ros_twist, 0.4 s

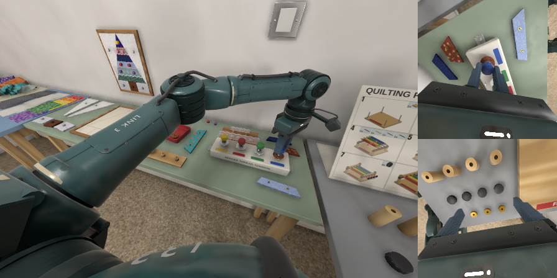R 314 -475 141, 0 0 -100, 0 -100 0, 110. L 515 -78 82, 0 0 -100, -81 59 0, 26. Base. Head 21 40. Camera 109 30 404, 72 27 -64, 35 -94 0

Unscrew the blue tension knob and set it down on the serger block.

right_twist: {linear: {x: 0.000, y: 0.000, z: 0.000}, angular: {x: 0.00, y: 0.00, z: 0.00}}
right_gripper: {position: 0.110}
left_twist: {linear: {x: -0.001, y: -0.001, z: 0.000}, angular: {x: 0.01, y: 0.00, z: 2.10}}
left_gripper: {position: 0.016}
cmd_vel: {linear: {x: 0.000, y: 0.000}, angular: {z: 0.000}}
head: {pan: 0.00, tilt: 0.00}
